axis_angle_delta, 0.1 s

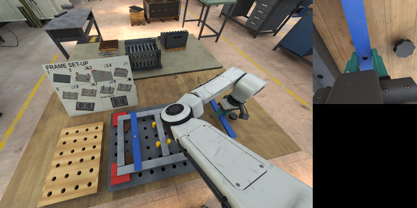R 724 -238 26, 0 0 -100, -4 -100 0, 30. Base. Head -12 55. Camera 513 180 543, 56 -12 -82, -21 -98 0

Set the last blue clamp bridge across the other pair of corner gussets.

position: -1.0 5.7 2.7; rotation: 0.03 0.78 0.63 0.5; gripper: 1.8
base: 0.0 0.0 0.0
head: 0.1 0.0
